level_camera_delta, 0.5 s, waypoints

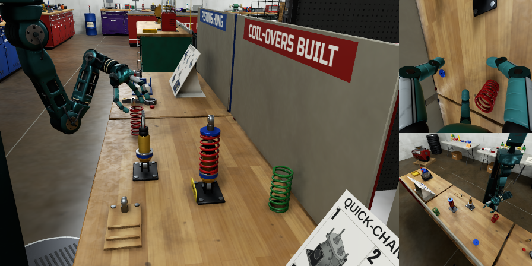R -230 384 1255, 56 81 -16, -69 56 46, 93, tips 0 -55 152, 48 28 153, -48 28 153. Base. Camera 566, 1 38 93, 100 -3 0

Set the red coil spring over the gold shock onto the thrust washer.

R472513615483445502501t500499500i500500500m500500500 B500500500
